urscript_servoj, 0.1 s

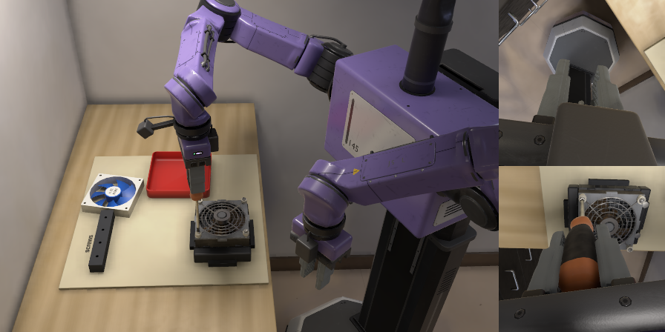R joints 118 39 76 102 -34 -109 -70, 475 -124 230, 0 0 -100, -24 -97 0, 30. L joints 162 29 30 130 -24 -65 84, 370 158 183, 0 0 -100, 24 -97 0, 27. Torso joints 758. Camera 783 638 948, -38 -67 -64, -88 48 2
servoj([2.0516, 0.6740, 1.3322, 1.7876, -0.5855, -1.8940, -1.2268]) # right
rq_move(174) # right
servoj([2.8198, 0.4995, 0.5304, 2.2686, -0.4268, -1.1336, 1.4600]) # left
rq_move(183) # left
set_torso([0.758])

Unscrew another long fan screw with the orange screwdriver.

servoj([1.9187, 0.6921, 1.4791, 1.7870, -0.6110, -2.0104, -1.8038]) # right
rq_move(200) # right
servoj([2.8165, 0.4983, 0.5306, 2.2659, -0.4276, -1.1330, 1.4592]) # left
